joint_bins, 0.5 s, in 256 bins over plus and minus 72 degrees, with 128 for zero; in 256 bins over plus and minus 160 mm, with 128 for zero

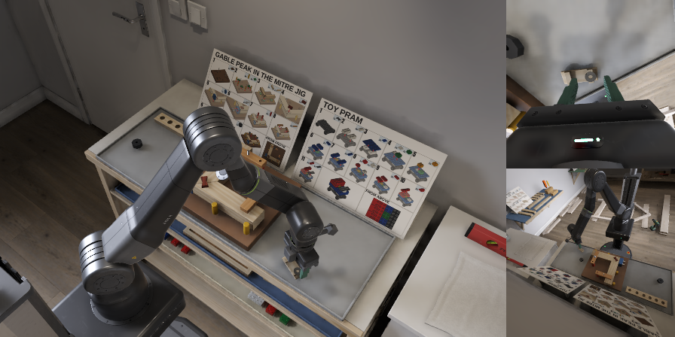R joints 34 48 90 0 42 -7, 428 -330 51, 0 0 -100, -46 -89 0, 50. Torso joints 470. Base. Camera -173 -611 1226, 53 39 -75, 59 -80 0

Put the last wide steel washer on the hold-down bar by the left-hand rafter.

128 129 128 128 127 128 115 128 128 128 128
